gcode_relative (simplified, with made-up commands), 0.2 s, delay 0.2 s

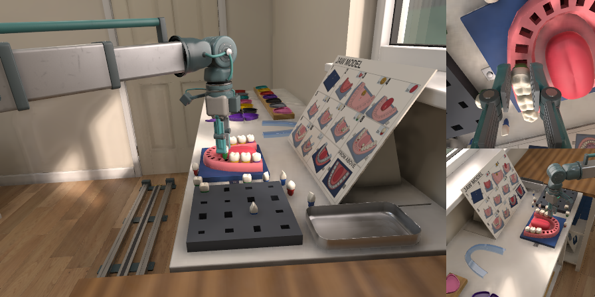R 469 -567 79, 0 0 -100, 94 -34 0, 19. Base. Camera -227 -573 338, 93 1 -36, -1 -100 -6

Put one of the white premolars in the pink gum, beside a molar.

G91 G1 X-0.2 Y-0.5 Z-5.3 A-0.6 B-0.3 C0.6 S0.0
